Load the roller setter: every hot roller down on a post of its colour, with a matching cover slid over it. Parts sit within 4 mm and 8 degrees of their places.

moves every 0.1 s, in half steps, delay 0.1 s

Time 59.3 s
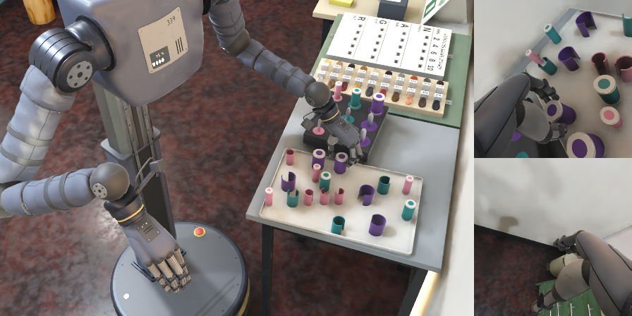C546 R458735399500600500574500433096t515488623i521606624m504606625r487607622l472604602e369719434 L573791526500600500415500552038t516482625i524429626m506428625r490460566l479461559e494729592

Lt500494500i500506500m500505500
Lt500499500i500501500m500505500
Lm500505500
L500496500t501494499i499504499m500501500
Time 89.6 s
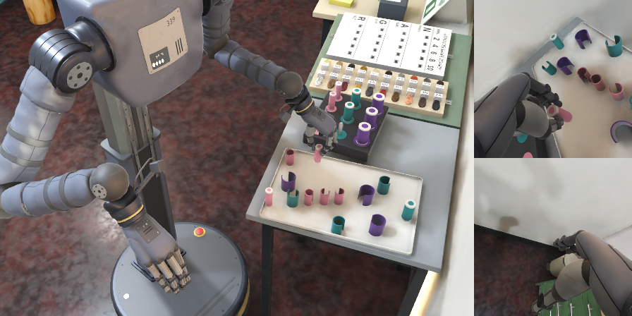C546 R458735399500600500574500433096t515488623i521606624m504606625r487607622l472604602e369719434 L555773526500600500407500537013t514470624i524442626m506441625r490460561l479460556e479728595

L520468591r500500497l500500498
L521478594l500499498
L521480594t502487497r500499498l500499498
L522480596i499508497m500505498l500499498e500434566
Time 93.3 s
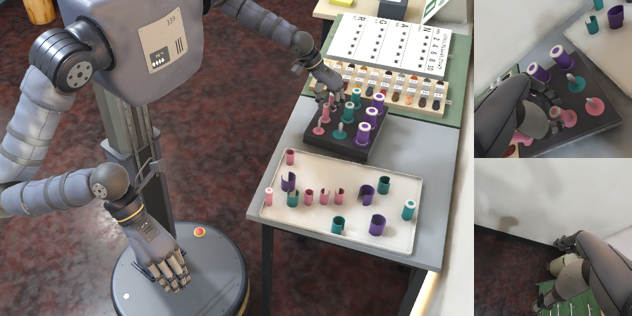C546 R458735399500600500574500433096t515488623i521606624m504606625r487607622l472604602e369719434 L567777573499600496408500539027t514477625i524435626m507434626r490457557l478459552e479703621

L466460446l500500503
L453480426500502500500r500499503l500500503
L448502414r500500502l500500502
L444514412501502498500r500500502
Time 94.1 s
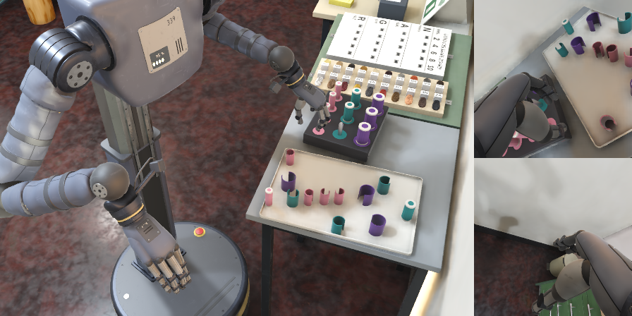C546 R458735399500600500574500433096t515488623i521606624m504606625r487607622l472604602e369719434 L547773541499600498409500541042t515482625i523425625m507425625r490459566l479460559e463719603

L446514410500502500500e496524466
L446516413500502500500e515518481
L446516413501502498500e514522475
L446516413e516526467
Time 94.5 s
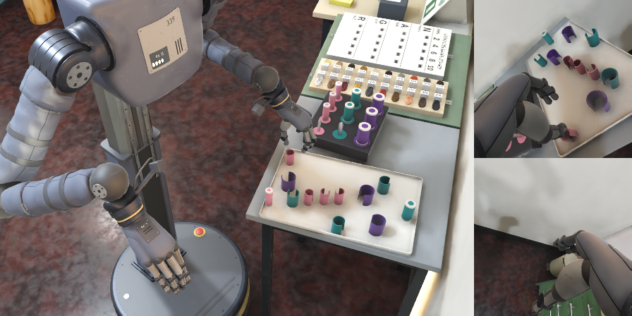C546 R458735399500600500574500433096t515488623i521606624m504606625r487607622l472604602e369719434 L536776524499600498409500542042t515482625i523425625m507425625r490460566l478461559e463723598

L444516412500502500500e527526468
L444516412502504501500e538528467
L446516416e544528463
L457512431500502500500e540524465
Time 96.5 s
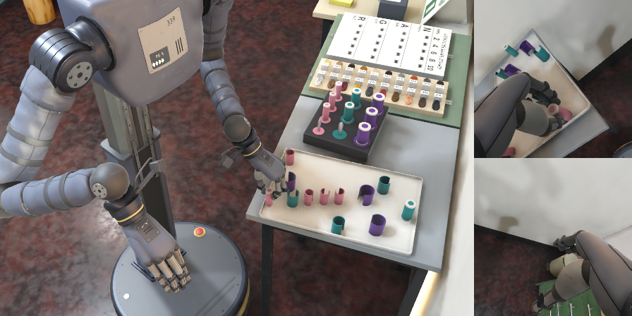C546 R458735399500600500574500433096t515488623i521606624m504606625r487607622l472604602e369719434 L517791494500600500411500545016t516469625i524437626m507439626r490460566l478461559e474733583

L500482500t500493499i500501500m500504499
L502464504t501487497i500501499m499506498r500500497l501499498
L513444520t501491498i500500499m500504499
L525434537t501492498i499503499m500505499r500500497l501500497e522486537
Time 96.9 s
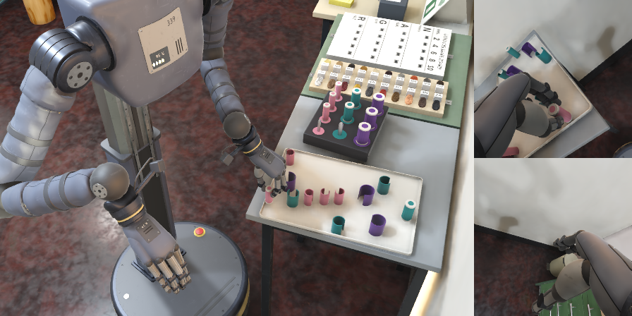C546 R458735399500600500574500433096t515488623i521606624m504606625r487607622l472604602e369719434 L517787494500600500411500545015t515468625i524438626m506439626r490460565l479461559e474733584

L539444561t501492498i499504499m500506498r500500497l500500498e534476557
L550462579t501491497i499505498r500500497l500500498e539464573
L557472587r500500497l500500498
L558476588t500490497r500500497l501499498
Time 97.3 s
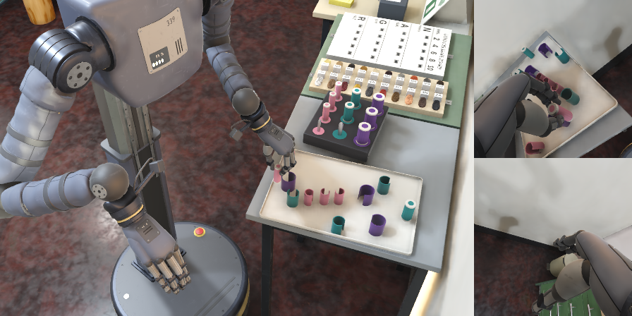C546 R458735399500600500574500433096t515488623i521606624m504606625r487607622l472604602e369719434 L526775509500600500411500545014t516468624i524438625m506439626r490460561l479460555e482725600

L558478588t500491498i499503500l501499498
L556478588
L556476588i499504499r500499498l500499498
L557476587t500489497i499505498m500506497e539412568
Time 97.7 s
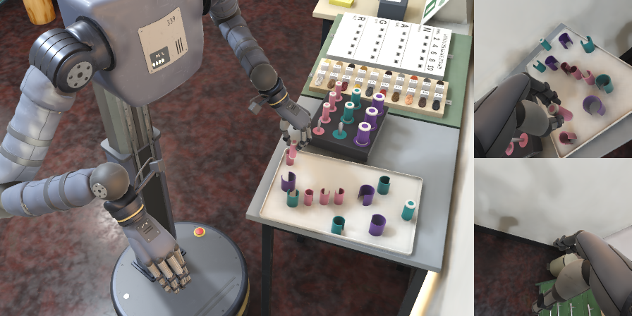C546 R458735399500600500574500433096t515488623i521606624m504606625r487607622l472604602e369719434 L537771525500600500411500545014t516468625i523437626m506439626r490460559l479459553e488714613

L557476587m500507497
L558478588t500487496r499499499l499499499
L557478587t500489497i500504499
L554480584t500487496i500505498m499507497r499499499e494436528
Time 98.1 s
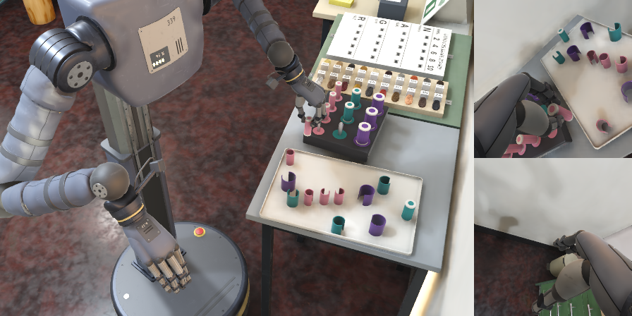C546 R458735399500600500574500433096t515488623i521606624m504606625r487607622l472604602e369719434 L551765547500600499411500545014t516468625i523438625m507440625r490458557l478458551e496690628

L543496566r500499499e477474513
L529512545i499505499e479502501
L516512522e487510497
hold
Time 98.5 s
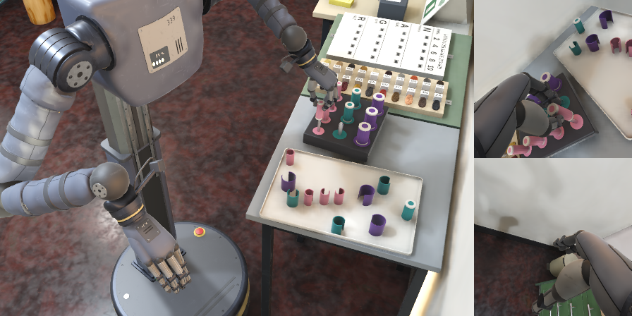C546 R458735399500600500574500433096t515488623i521606624m504606625r487607622l472604602e369719434 L559765558500600499411500545013t516467624i524438625m506440625r490457556l478458551e493686630

hold
hold
Lt499488497
hold
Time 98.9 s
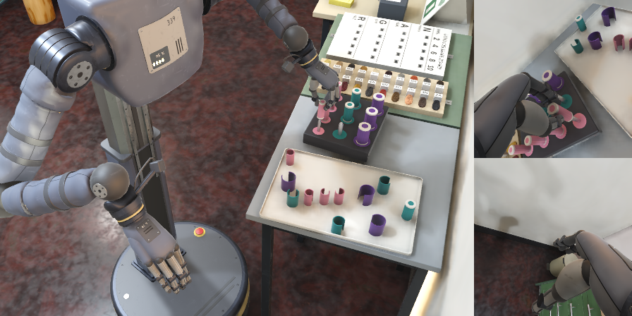C546 R458735399500600500574500433096t515488623i521606624m504606625r487607622l472604602e369719434 L560765559500600500411500545013t516467624i524438625m506440625r490457556l478458551e492687630

L498504503498500499500
L496510505494500498500e480510497
L496516505494500498500e474518495
L499518502e481522493
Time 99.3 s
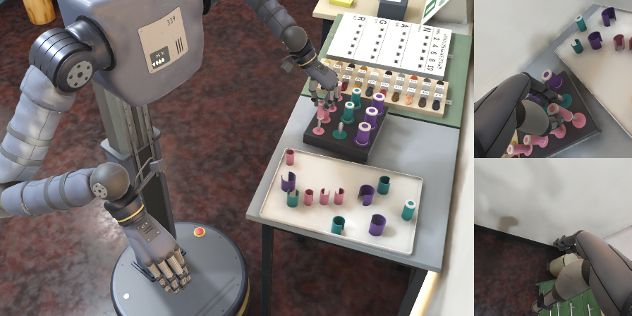C546 R458735399500600500574500433096t515488623i521606624m504606625r487607622l472604602e369719434 L559766560501600498411501545013t516468625i524438625m506440625r490457556l478458551e490688630

L500522500e489520491
L501526498e495520491
L500532500
L500538500
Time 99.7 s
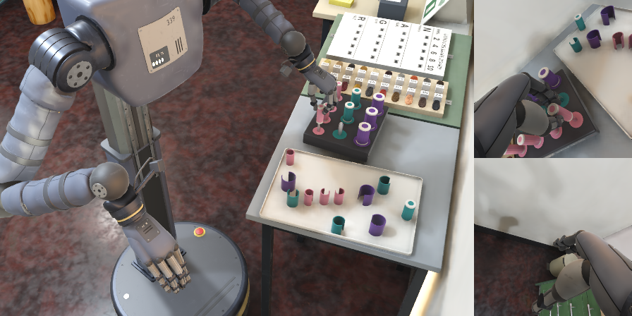C546 R458735399500600500574500433096t515488623i521606624m504606625r487607622l472604602e369719434 L559771560501600497411503545013t516468625i524438625m506440625r490457556l478458551e487692628

L500540500
L500534500
L500524500
hold
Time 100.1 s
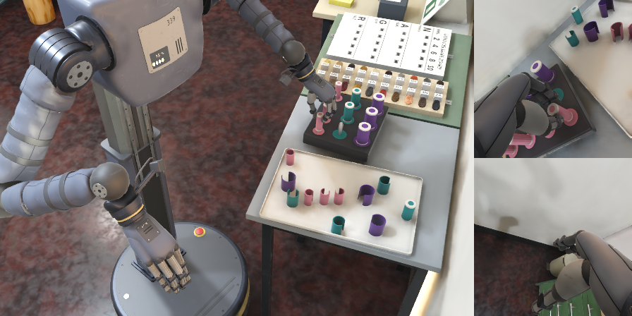C546 R458735399500600500574500433096t515488623i521606624m504606625r487607622l472604602e369719434 L559780560501600497411503545013t516468625i524438625m506440625r490457556l478458551e487698625

hold
hold
hold
L500500500500502500500t500494498i500502499m500504498
L500500500500504500500t499500500i500501500m500501500
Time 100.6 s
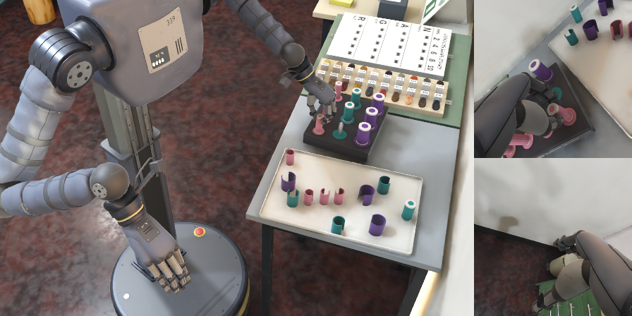C546 R458735399500600500574500433096t515488623i521606624m504606625r487607622l472604602e369719434 L559780560501600497411503545013t516468625i524438625m506440625r490457556l478458551e487698625

Lt500501500i500498500m500499500
L500498500t500502500i500497500m500497500
L499496502t500503500i500496500m500496500
L500490500t500508500i500493500m500492500r500501502l500501501
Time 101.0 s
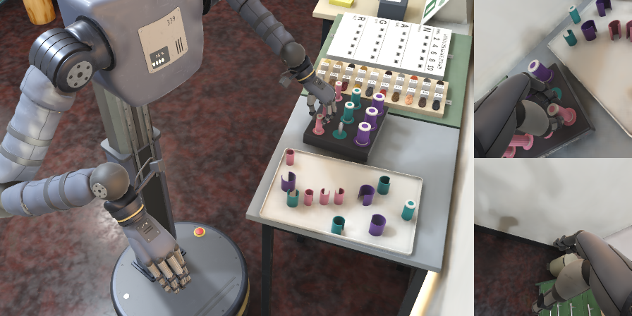C546 R458735399500600500574500433096t515488623i521606624m504606625r487607622l472604602e369719434 L559780560501600497411503546017t516470625i524436625m506438626r490457556l478458551e488697625

L501474498t500515500i500485500m500485500r500502506l501502504
L505456494t500513499i500488500m500487500r500502506l501501503
L518444473r500502504l501502505
L535442448r500500504l500500503
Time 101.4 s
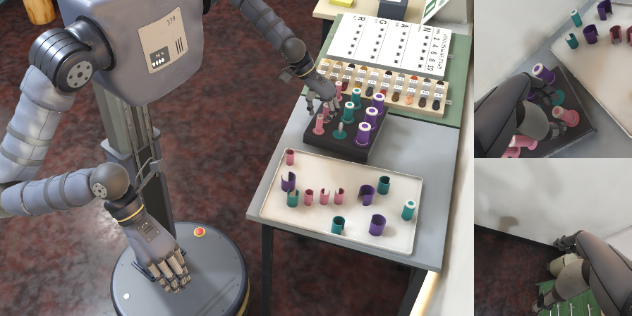C546 R458735399500600500574500433096t515488623i521606624m504606625r487607622l472604602e369719434 L560775559501600497411503546044t515483625i524423626m506424626r490459561l478459554e488694627

L552462426l500500503
L560486412502500501500r500500502l500500502
L564506408r500500502
L564514408
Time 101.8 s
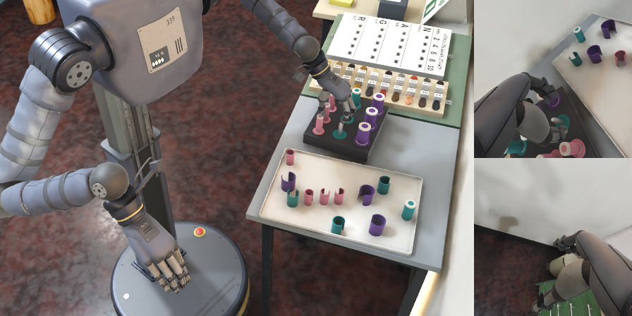C546 R458735399500600500574500433096t515488623i521606624m504606625r487607622l472604602e369719434 L569767545501600497411502546049t515486624i524421625m506421626r490460564l478460558e502700622

L562518409l501500501
L561520411500500500500
L561520411501498498500l501501501
L561520408501498498500
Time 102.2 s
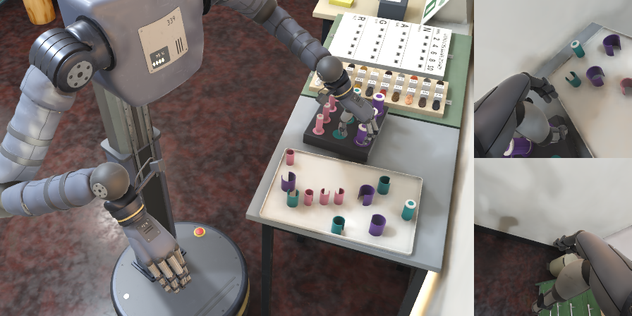C546 R458735399500600500574500433096t515488623i521606624m504606625r487607622l472604602e369719434 L583771526500600498411501546049t515486624i524421625m506421626r490460566l479460559e517713605

L562520406
L564520408500500500500
L562520409
L561520411
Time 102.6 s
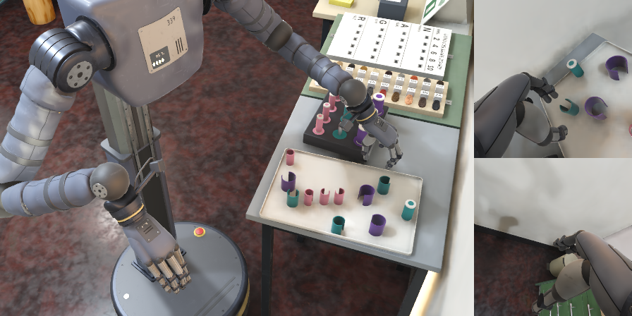C546 R458735399500600500574500433096t515488623i521606624m504606625r487607622l472604602e369719434 L598776503500600499411500545049t515486624i524421625m506421626r490460566l479461560e529722577

L561520411501500498500
L560520412
L549518427
L536514447500498500500
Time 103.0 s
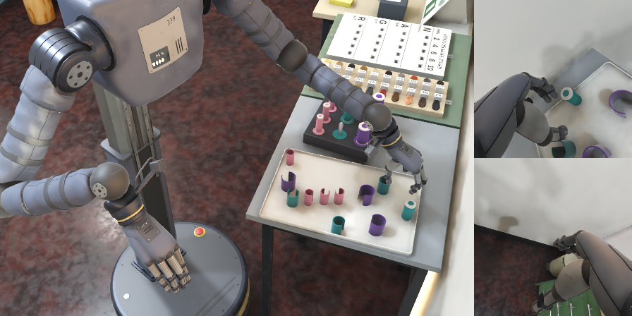C546 R458735399500600500574500433096t515488623i521606624m504606625r487607622l472604602e369719434 L611781484499600500411499546049t515486624i524421625m506421626r490460566l479461560e537721553

L518506473
L505500494
hold
L500500503
